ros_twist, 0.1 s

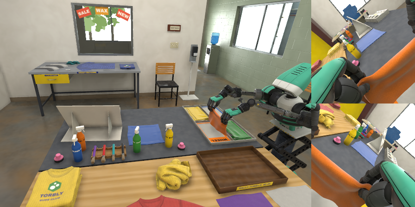R 736 -107 161, 25 6 -97, 96 13 26, 0, tips 13 44 122, 21 57 126, 4 57 125, -13 50 122, -27 52 110. L 740 82 159, 23 -7 -97, -95 18 -24, 0, tips 20 -46 122, 21 -61 126, 5 -54 125, -13 -49 121, -28 -51 109. Base. Camera 1515 1087 806, -22 -88 -41, -97 23 4

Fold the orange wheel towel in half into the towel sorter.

right_twist: {linear: {x: 0.076, y: -0.011, z: -0.007}, angular: {x: 0.00, y: -0.21, z: 0.02}}
right_gripper: {position: 0.000}
right_thumb: {thumb_x: 0.000, thumb_y: 0.000, thumb_z: 0.000}
right_index: {index_x: 0.000, index_y: 0.000, index_z: 0.000}
right_middle: {middle_x: 0.000, middle_y: 0.000, middle_z: 0.000}
right_ring: {ring_x: 0.000, ring_y: 0.000, ring_z: 0.000}
right_little: {little_x: 0.000, little_y: 0.000, little_z: 0.000}
left_twist: {linear: {x: 0.074, y: -0.012, z: -0.013}, angular: {x: 0.02, y: -0.18, z: 0.01}}
left_gripper: {position: 0.000}
left_thumb: {thumb_x: 0.000, thumb_y: 0.000, thumb_z: 0.000}
left_index: {index_x: 0.000, index_y: 0.000, index_z: 0.000}
left_middle: {middle_x: 0.000, middle_y: 0.000, middle_z: 0.000}
left_ring: {ring_x: 0.000, ring_y: 0.000, ring_z: 0.000}
left_little: {little_x: 0.000, little_y: 0.000, little_z: 0.000}
cmd_vel: {linear: {x: 0.000, y: 0.000}, angular: {z: 0.00}}
